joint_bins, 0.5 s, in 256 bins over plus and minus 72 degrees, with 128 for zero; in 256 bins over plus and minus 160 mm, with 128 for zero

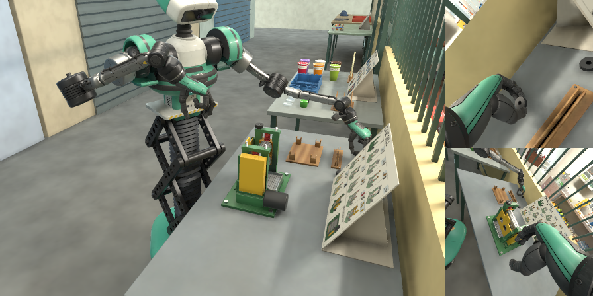R joints 66 71 -43 113 109 -81 -29, 416 -223 333, -1 0 -100, 35 94 -1, 42, tips 15 18 124, 24 76 126, 6 76 125, -10 41 66, -21 39 59. L joints 37 40 -15 57 41 -53 -1, 603 486 41, 0 1 -100, -99 -16 0, 21, tips 15 -28 124, 23 -63 125, 6 -65 125, -9 -41 57, -21 -40 53. Torso joints 313. Base. Camera 1243 -782 706, -70 56 -44, 63 78 -1

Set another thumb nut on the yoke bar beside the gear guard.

128 128 128 128 128 128 128 113 128 128 128 128 128 128 128 128 128 128 128 128 128 128 128 137 126 124 146 131 108 125 17 128 127 128 128 128 128 128 128 128 128 127 127 128 127 127 128 128 128 128
